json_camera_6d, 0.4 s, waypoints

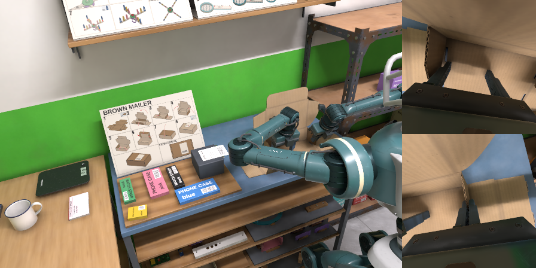R 519 22 1374, -8 50 86, 94 -25 23, 3. L 364 83 1348, 4 75 66, 95 -22 20, 79. Base. Camera 1630, -8 -83 -54
{"right": {"position": [0.519, 0.022, 1.374], "rotation": [-0.328, -0.831, 0.450, 0.941, -0.248, 0.228], "gripper": 0.003}, "left": {"position": [0.364, 0.083, 1.348], "rotation": [-0.297, -0.622, 0.724, 0.954, -0.224, 0.199], "gripper": 0.079}, "base": [0.000, 0.000, 0.000]}

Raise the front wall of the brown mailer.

{"right": {"position": [0.517, 0.040, 1.395], "rotation": [-0.338, -0.820, 0.462, 0.938, -0.255, 0.232], "gripper": 0.005}, "left": {"position": [0.362, 0.093, 1.354], "rotation": [-0.307, -0.608, 0.732, 0.951, -0.219, 0.217], "gripper": 0.079}, "base": [0.000, 0.000, 0.000]}
